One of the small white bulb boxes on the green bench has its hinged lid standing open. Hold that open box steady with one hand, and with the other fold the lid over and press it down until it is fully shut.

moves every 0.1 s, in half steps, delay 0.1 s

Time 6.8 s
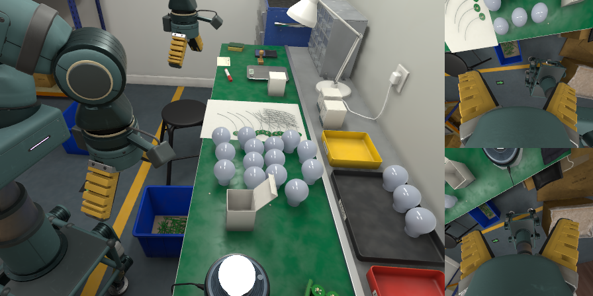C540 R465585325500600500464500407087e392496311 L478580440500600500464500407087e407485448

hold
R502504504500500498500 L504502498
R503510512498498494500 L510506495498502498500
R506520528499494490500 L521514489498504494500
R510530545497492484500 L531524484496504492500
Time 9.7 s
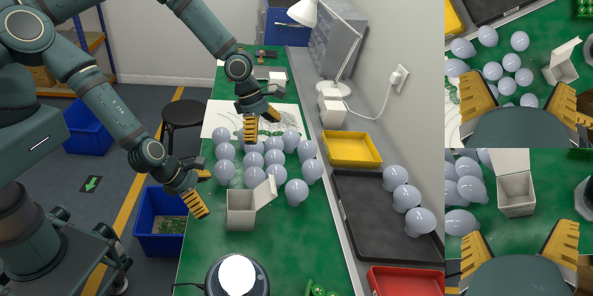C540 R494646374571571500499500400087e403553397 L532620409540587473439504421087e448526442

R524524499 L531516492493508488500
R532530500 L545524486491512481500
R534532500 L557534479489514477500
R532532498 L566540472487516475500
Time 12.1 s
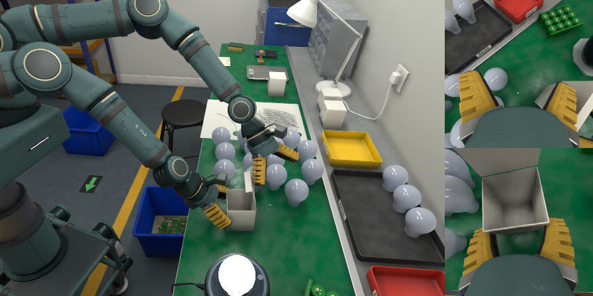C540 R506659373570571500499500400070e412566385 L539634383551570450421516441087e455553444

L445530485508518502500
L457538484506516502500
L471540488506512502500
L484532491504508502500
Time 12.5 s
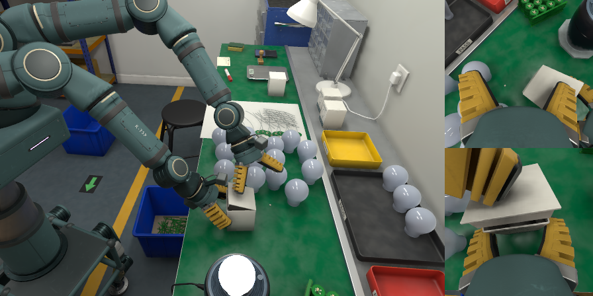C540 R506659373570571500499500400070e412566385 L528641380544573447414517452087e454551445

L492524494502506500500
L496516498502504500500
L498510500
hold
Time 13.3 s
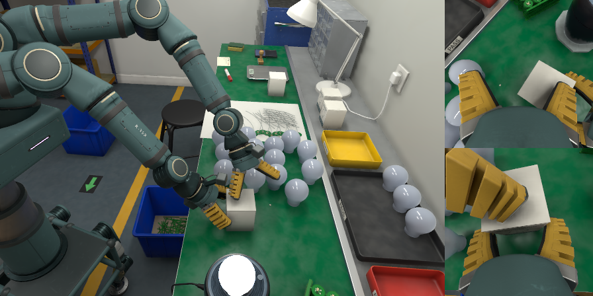C540 R506659373570571500499500400070e412566385 L527645379541574447412516456087e455555445

L498486504
L501464510
R500500500 L503446516
L504434532
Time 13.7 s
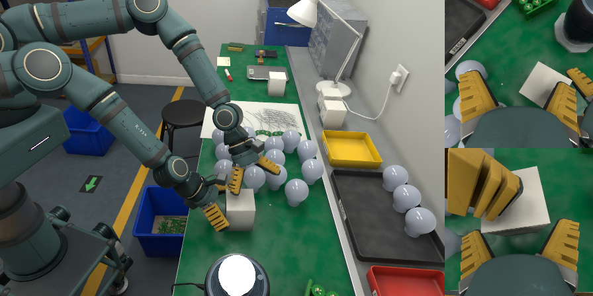C540 R506659373571571500499500400087e412566385 L527640380541574447412517456087e454552446

L507432546
R494494500 L509442551
R486486501 L511454547
R472472500 L508470535
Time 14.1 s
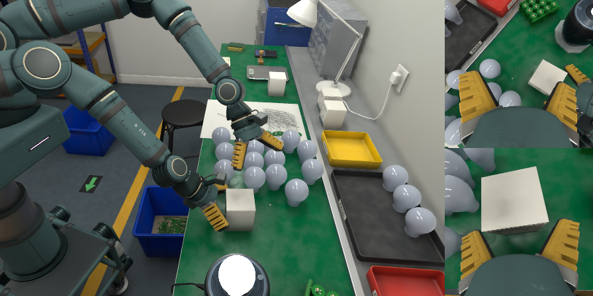C540 R505658373570571500499500400087e412565386 L528626390541574447412517456087e450543453

R460462500 L505482522
R450448501e461450548 L501492510
R444442501e457446548
R448442501e462442536
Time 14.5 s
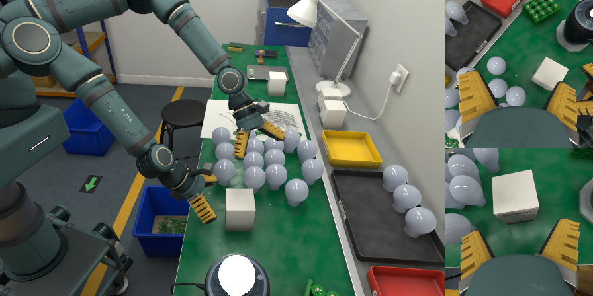C540 R496649374571571500500500400087e406557393 L529623394541574447412517456087e448541457

R458450500
R472464498
R484478501
R494492502
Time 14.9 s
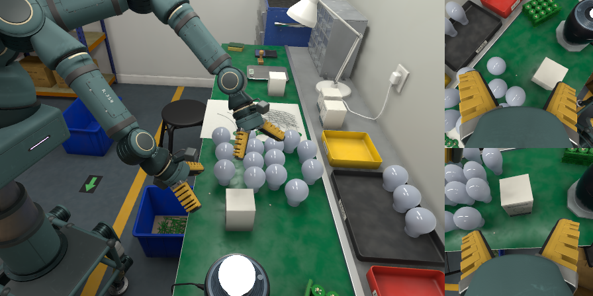C540 R488639373571571500499500400087e399546399 L529623394541574447412517456087e448541457

R498498500
hold
hold
hold
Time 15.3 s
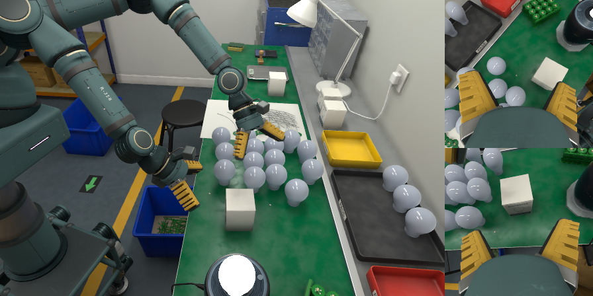C540 R488639374570571500499500400087e399545400 L529623394541574447412517456087e448541457

hold
hold
hold
hold
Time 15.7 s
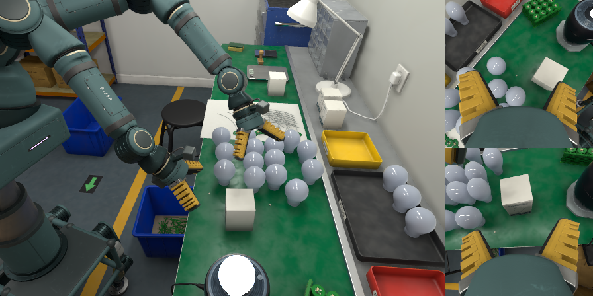C540 R488639374570571500499500400087e399545399 L529623394541574447412517456087e448541457

hold
hold
hold
hold
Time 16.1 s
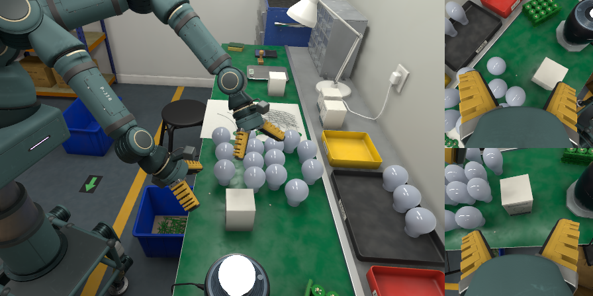C540 R488639374570571500499500400087e399545399 L529623394541574447412517456087e448541457

done
